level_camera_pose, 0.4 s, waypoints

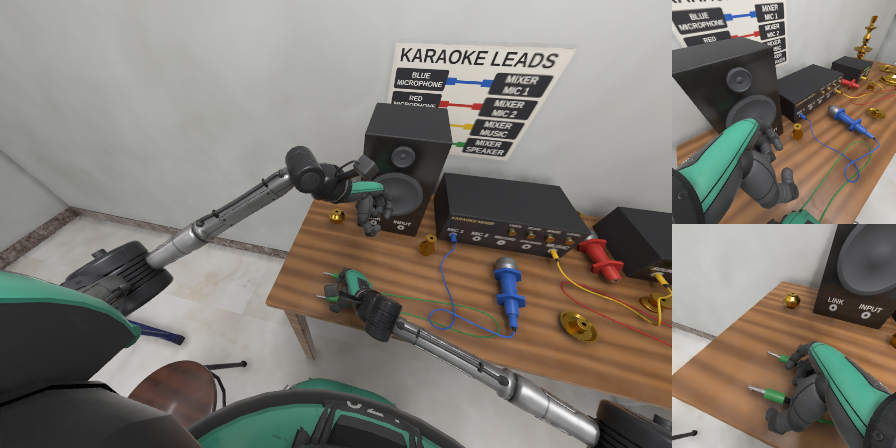R -8 580 270, -50 86 10, 21 1 98, 42, tips 15 6 121, 15 84 119, 7 43 74, -10 40 66, -21 39 59. L 98 368 322, 42 86 -31, -58 -2 -82, 16, tips 17 -25 106, 17 -69 108, 6 -44 74, -10 -40 66, -21 -39 59. Base. Head 14 45. Camera 594, -1 74 67, 100 1 0
R498645317450586510521501598042t500500500i500500500m500500500r500500500l500500500 L525592331542586469442498418016t500500500i500500500m500500500r500500500l500500500 B500500500 E500500

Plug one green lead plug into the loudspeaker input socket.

R498646315450586510521501598024t501513487i501493488 L525592330542586469442498418017
